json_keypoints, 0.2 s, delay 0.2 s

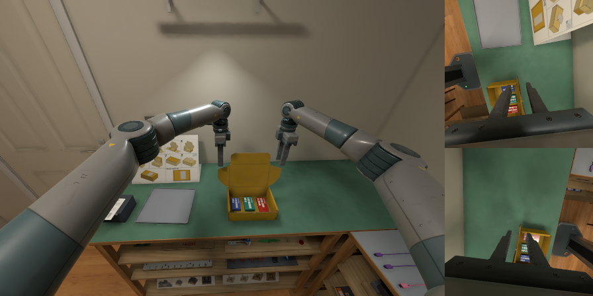R 750 -311 240, -2 0 -100, -100 0 2, 40. L 749 -8 240, -2 0 -100, 100 0 -2, 40. Base. Camera 148 -4 682, 85 -2 -52, -2 -100 0
{"right": {"points": [751.9, -310.6, 359.8, 779.8, -311.0, 239.3, 719.7, -311.0, 240.3]}, "left": {"points": [751.5, -7.8, 360.2, 779.5, -7.6, 239.7, 719.3, -7.5, 240.8]}, "base": [0.0, 0.0, 0.000]}

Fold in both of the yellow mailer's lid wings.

{"right": {"points": [749.5, -312.2, 338.4, 775.4, -312.7, 218.0, 719.4, -312.7, 218.9]}, "left": {"points": [749.7, -8.4, 339.2, 775.6, -7.6, 218.7, 719.4, -8.5, 219.7]}, "base": [0.1, -0.1, 0.000]}
